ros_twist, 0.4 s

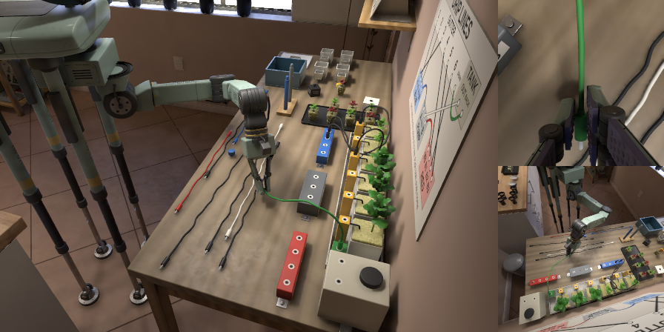R 690 -372 52, 9 -40 -91, -97 -23 0, 10. Base. Camera 610 -1104 724, 4 78 -63, 100 -6 -1

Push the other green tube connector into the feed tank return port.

twist: {linear: {x: -0.018, y: -0.166, z: 0.160}, angular: {x: 0.01, y: 0.00, z: 0.90}}
gripper: {position: 0.000}
cmd_vel: {linear: {x: 0.000, y: 0.000}, angular: {z: 0.000}}
